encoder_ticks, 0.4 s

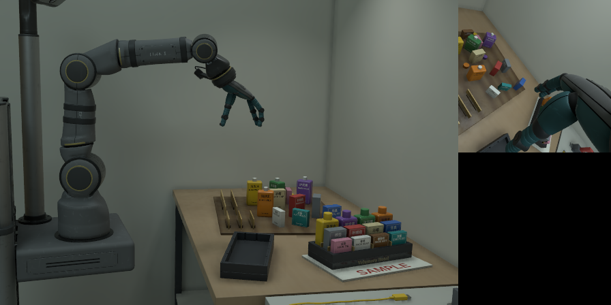R joints 15 -7 -4 92 13 60 -22, 455 -89 316, 0 0 -100, 100 0 0, 81, tips 13 -10 103, 18 89 104, 3 90 105. Torso joints 516. Base. Camera -65 -1445 470, 34 93 -16, 94 -34 2
2222,1965,2007,3094,2190,2735,1800,81,13,-10,103,18,89,104,3,90,105,516,0,0,2048

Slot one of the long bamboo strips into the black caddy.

2222,1966,2006,3094,2191,2736,1799,81,13,-10,103,18,89,104,3,90,105,516,35,93,1974
